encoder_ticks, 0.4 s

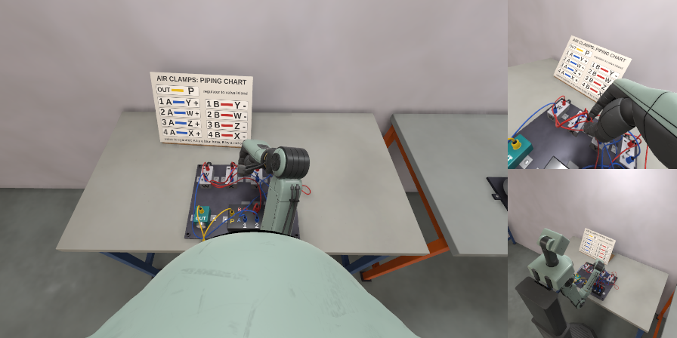R joints 14 6 134 32 -103 1, 518 38 194, 0 36 -93, 98 16 7, 0, tips 20 43 148, 22 69 151, 8 54 76, -13 52 68. Torso joints 703. Base. Head 0 56. Camera 101 0 811, 56 0 -83, 0 -100 0
2210,2117,3571,2414,873,2057,0,20,43,148,22,69,151,8,54,76,-13,52,68,703,0,0,2048,2049,2685

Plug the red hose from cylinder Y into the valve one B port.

2300,2103,3514,2549,828,2006,0,23,64,141,25,47,142,8,54,76,-13,51,68,703,0,0,2048,2049,2685
